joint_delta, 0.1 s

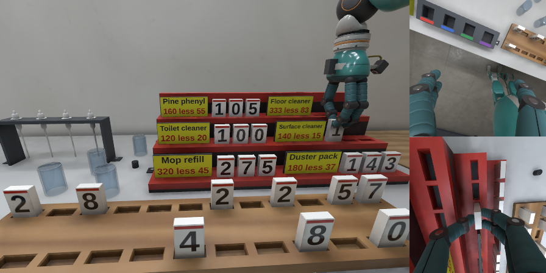R joints 97 87 -94 82 -73 81 30, 475 -473 120, -5 1 -100, -95 30 5, 7, tips 0 -12 145, 12 12 147, -12 12 146. L joints 135 96 -100 115 -61 96 -45, 361 320 295, 0 0 -100, 0 -100 0, 126, tips 0 75 145, 12 -74 147, -12 -74 147. Torso joints 471. Base. Head -21 18. Camera 195 -33 216, 89 -34 -31, -36 -93 0

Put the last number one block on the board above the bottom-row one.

R492498499502498491501493t500512495i500490496m500490497 B500500500
